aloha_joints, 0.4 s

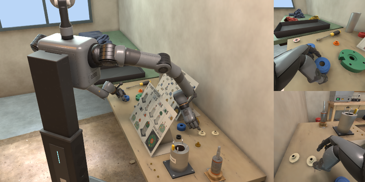R joints 53 65 -113 51 -98 60 8, 388 -645 845, 25 -49 -83, -95 -31 -11, 24, tips 17 18 124, 26 74 125, 6 44 75, -13 41 67. L joints 36 17 -82 57 -14 -41 151, 594 -17 797, 27 -50 -82, -82 -57 8, 44, tips 17 -5 123, 27 -87 125, 6 -43 75, -13 -40 67. Torso joints 816. Base. Camera -1019 -917 1857, 79 39 -48, 43 -90 -2
[0.625, 0.289, -1.431, 0.995, -0.237, -0.724, 2.635, 0.45, 0.017, -0.005, 0.123, 0.027, -0.087, 0.125, 0.006, -0.043, 0.075, -0.013, -0.040, 0.067, 0.927, 1.138, -1.974, 0.890, -1.707, 1.055, 0.132, 0.25, 0.017, 0.018, 0.124, 0.026, 0.074, 0.125, 0.006, 0.044, 0.075, -0.013, 0.041, 0.067, 0.816, 0.000, 0.000, 0.000]

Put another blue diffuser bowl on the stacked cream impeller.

[0.627, 0.278, -1.432, 0.980, -0.238, -0.720, 2.637, 0.34, 0.017, -0.014, 0.123, 0.026, -0.078, 0.125, 0.006, -0.043, 0.073, -0.013, -0.041, 0.066, 0.927, 1.138, -1.974, 0.890, -1.707, 1.056, 0.133, 0.24, 0.017, 0.018, 0.124, 0.026, 0.074, 0.124, 0.006, 0.044, 0.075, -0.013, 0.041, 0.067, 0.816, 0.000, 0.000, 0.000]
